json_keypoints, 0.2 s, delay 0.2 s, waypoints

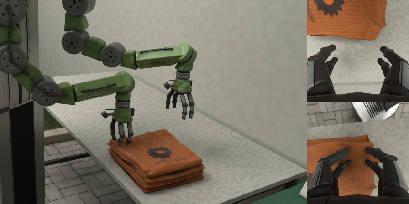R 348 136 91, 0 1 -100, -82 57 1, 36, tips 18 -26 147, 18 26 146, -18 26 146, -18 -26 147. L 527 323 205, 0 0 -100, -83 56 0, 109, tips 18 62 147, 18 -63 147, -18 -63 147, -18 62 147. Base. Camera 1015 -1102 775, -37 86 -34, 90 42 8
{"right": {"points": [348.0, 135.6, 211.0, 370.7, 120.1, 90.8, 324.5, 152.5, 91.1], "thumb": [18.2, -26.4, 146.5], "index": [18.4, 26.0, 146.4], "middle": [-18.4, 26.1, 146.5], "ring": [-18.4, -25.9, 146.7]}, "left": {"points": [526.8, 322.7, 324.8, 473.0, 358.9, 204.9, 580.2, 286.9, 204.6], "thumb": [18.1, 62.4, 146.8], "index": [18.4, -62.7, 147.2], "middle": [-18.4, -62.7, 147.1], "ring": [-18.4, 62.5, 146.9]}, "base": [0.0, 0.0, 0.000]}

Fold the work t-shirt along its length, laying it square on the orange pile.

{"right": {"points": [347.0, 133.1, 211.0, 369.8, 117.4, 90.8, 323.4, 149.8, 91.1], "thumb": [18.2, -26.6, 146.5], "index": [18.4, 25.5, 146.8], "middle": [-18.4, 26.2, 146.4], "ring": [-18.4, -26.4, 146.9]}, "left": {"points": [528.3, 321.7, 325.1, 473.8, 358.3, 205.6, 581.3, 286.2, 204.6], "thumb": [18.1, 62.2, 146.8], "index": [18.4, -63.0, 147.1], "middle": [-18.4, -63.0, 147.1], "ring": [-18.4, 62.8, 146.8]}, "base": [-0.2, 0.2, 0.000]}
